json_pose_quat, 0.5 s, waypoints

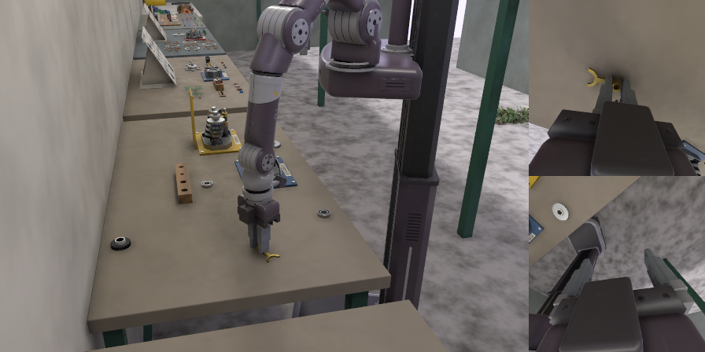R 239 -432 311, 0 0 -100, 0 -100 0, 94. L 250 460 18, -1 -1 -100, 79 -61 0, 19. Base. Camera 61 1400 648, 17 -89 -43, -98 -18 -1
{"right": {"position": [0.239, -0.432, 0.311], "rotation": [0.001, -1.000, 0.000, -0.001], "gripper": 0.094}, "left": {"position": [0.250, 0.460, 0.018], "rotation": [0.001, 0.897, 0.442, -0.005], "gripper": 0.019}, "base": [0.000, 0.000, 0.000]}

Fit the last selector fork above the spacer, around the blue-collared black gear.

{"right": {"rotation": [0.002, -1.000, 0.000, -0.001]}, "left": {"position": [0.263, 0.402, 0.078], "rotation": [0.002, 0.932, 0.362, -0.003], "gripper": 0.000}}
